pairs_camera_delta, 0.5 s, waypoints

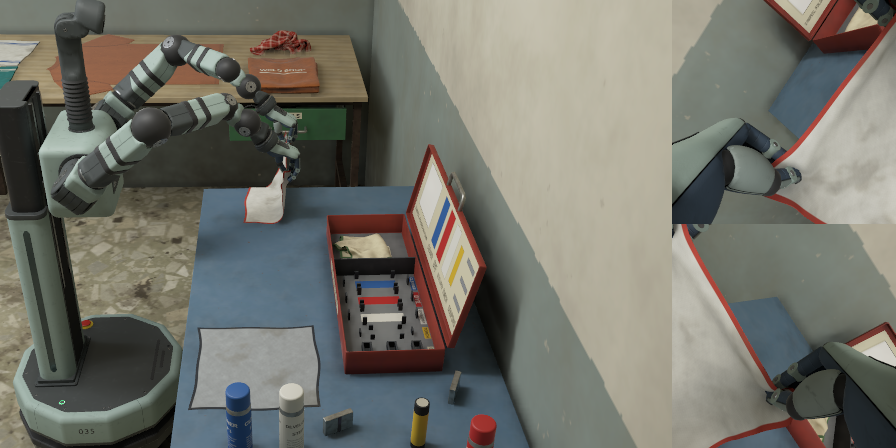R -127 -131 2136, 5 85 53, 97 -17 19, 0, tips 12 37 104, 19 41 105, 4 39 106, -10 38 102. L -141 -230 2293, 6 85 52, -99 0 11, 0, tips 10 -35 104, 18 -41 105, 2 -39 106, -11 -38 102. Base. Camera 1132, 3 -86 -52

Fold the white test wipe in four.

R: position x=+21 y=+18 z=+13 rotation rx=+0.5 ry=+1.1 rz=-1.8 thumb thumb_x=+4 thumb_y=+23 thumb_z=-11 index index_x=-3 index_y=-16 index_z=-8 middle middle_x=+0 middle_y=-7 middle_z=-5 ring ring_x=+0 ring_y=+1 ring_z=+0 | L: position x=+21 y=+18 z=+13 rotation rx=+0.1 ry=+1.2 rz=-2.0 thumb thumb_x=+5 thumb_y=-25 thumb_z=-12 index index_x=-2 index_y=+15 index_z=-7 middle middle_x=+2 middle_y=+7 middle_z=-4 ring ring_x=+0 ring_y=+0 ring_z=+0 | base forward=+0 left=+0 turn_left=+0.0
